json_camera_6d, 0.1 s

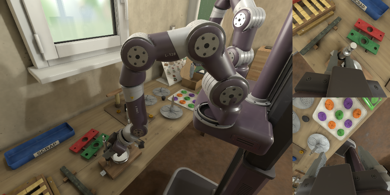R 358 -154 991, -1 85 53, 99 -7 14, 94. L -172 243 638, -66 61 44, 7 -53 84, 22. Base. Camera 666, 1 -85 -53
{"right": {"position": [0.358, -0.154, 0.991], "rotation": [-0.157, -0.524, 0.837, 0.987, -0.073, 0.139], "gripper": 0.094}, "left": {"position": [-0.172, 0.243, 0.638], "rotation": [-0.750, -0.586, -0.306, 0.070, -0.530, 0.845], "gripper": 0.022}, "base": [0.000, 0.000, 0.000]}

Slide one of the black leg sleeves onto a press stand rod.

{"right": {"position": [0.358, -0.154, 0.991], "rotation": [-0.157, -0.523, 0.838, 0.988, -0.075, 0.139], "gripper": 0.094}, "left": {"position": [-0.174, 0.267, 0.653], "rotation": [-0.753, -0.583, -0.305, 0.070, -0.531, 0.844], "gripper": 0.000}, "base": [0.000, 0.000, 0.000]}
